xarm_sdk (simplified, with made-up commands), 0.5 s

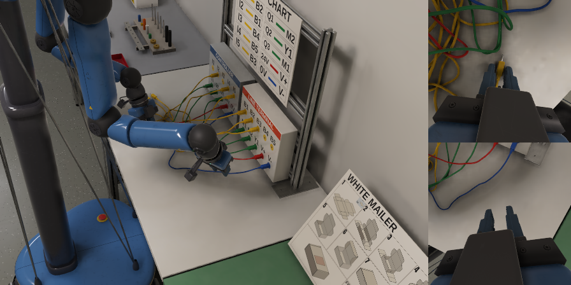R 385 -393 158, 41 28 -87, 56 -83 0, 26. L 283 -8 18, 21 -37 -91, -87 -49 0, 20. Base. Camera -98 -1372 1182, 32 69 -65, 92 -38 5
right.set_servo_cartesian([384.6, -393.0, 158.2, -179.8, -29.9, 34.2])
right.set_gripper_position(234)
left.set_servo_cartesian([283.4, -8.4, 18.1, -179.9, -25.1, -60.4])
left.set_gripper_position(178)
base.move(0.0, 0.0, 0.0)

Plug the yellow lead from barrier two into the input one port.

right.set_servo_cartesian([384.8, -393.1, 158.0, -179.8, -29.9, 34.2])
left.set_servo_cartesian([285.1, -11.5, 18.2, -179.9, -25.1, -60.4])
left.set_gripper_position(0)
